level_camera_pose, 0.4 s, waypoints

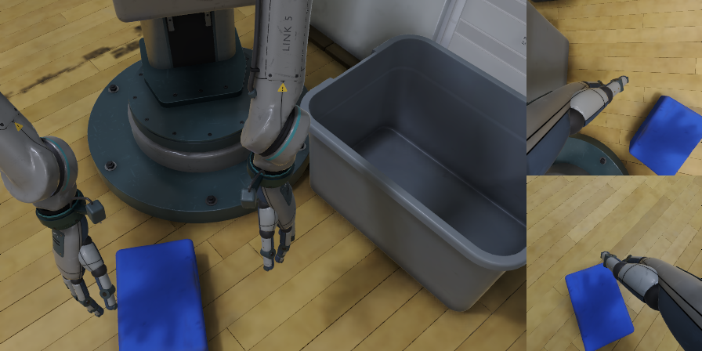R -221 764 407, 56 79 27, -48 57 -67, 23, tips 68 88 87, 31 122 108, 6 131 115, -20 123 109, -44 104 95. L -32 733 451, -65 76 4, -75 -65 14, 23, tips 69 -88 87, 31 -122 109, 6 -131 114, -20 -122 109, -44 -105 95. Camera 994, 0 79 61, 100 0 0
R445691352556579527452557433023t500500500i500500500m500500500r500500500l500500500 L492683363435576504425435514023t500500500i500500500m500500500r500500500l500500500

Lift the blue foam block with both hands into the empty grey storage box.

R435705361575561525445579472024r500501500l500501500 L468704360425566498434425495023t500501500
